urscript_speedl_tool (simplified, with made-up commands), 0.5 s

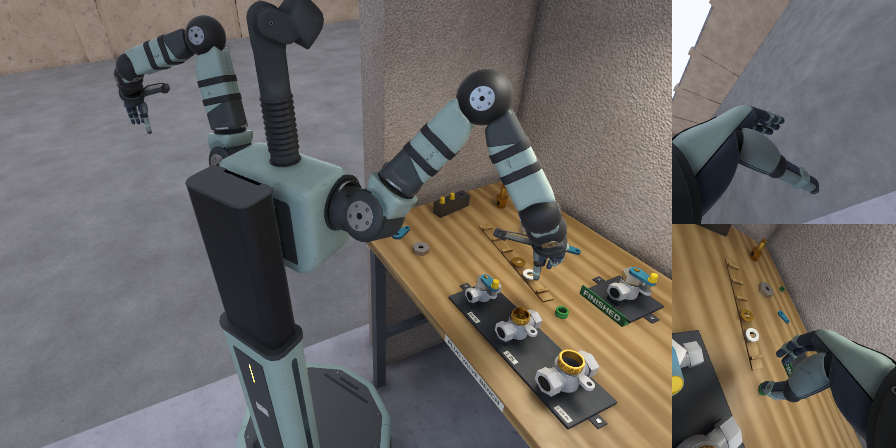R 417 682 738, 0 100 0, 68 -1 73, 38, tips 13 14 105, 20 65 105, 5 64 106, -9 34 56. L -613 491 1253, -2 100 2, 55 3 -84, 81, tips 13 10 103, 18 -89 104, 3 -89 105, -11 -90 102. Base. Camera 810, -4 58 81, 100 7 0

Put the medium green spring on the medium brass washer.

right: speedl(in_tool([-0.003, 0.003, 0.002, 0.00, 0.01, 0.00]), a=5)
right: rq_move(136)
right: set_thumb([0.000, 0.000, 0.000])
right: set_index([0.000, 0.000, 0.000])
right: set_middle([0.000, 0.000, 0.000])
right: set_ring([0.000, 0.000, 0.000])
left: speedl(in_tool([0.004, 0.002, -0.002, 0.00, 0.00, 0.00]), a=5)
left: rq_move(0)
left: set_thumb([0.000, 0.000, 0.000])
left: set_index([0.000, 0.000, 0.000])
left: set_middle([0.000, 0.000, 0.000])
left: set_ring([0.000, 0.000, 0.000])
set_base([0.074, -0.091, 0.381])
